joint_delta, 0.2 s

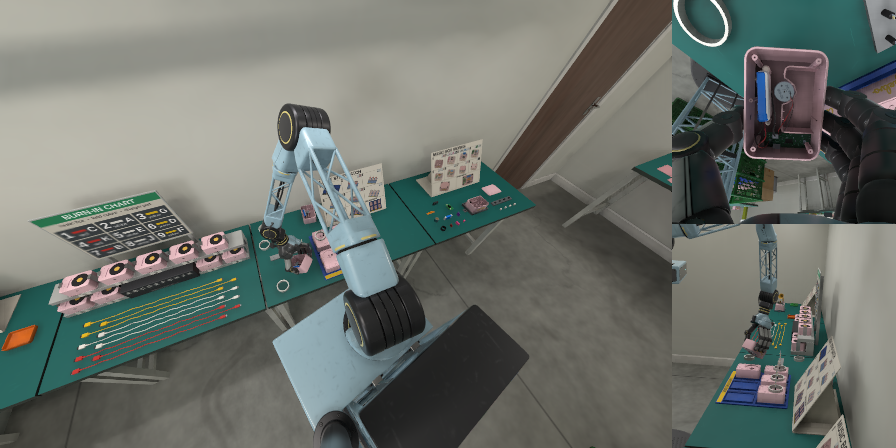R joints 13 65 23 112 121 -40 -69, 536 10 919, -27 -21 -94, 60 -80 0, 76, tips 0 -51 176, 30 48 178, 0 48 178, -30 48 178. Torso joints 793. Camera 1 161 1936, 50 -34 -80, -57 -82 0

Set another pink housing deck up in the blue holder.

R471514504479500426448485t500521497i500488499m500487499r500488499
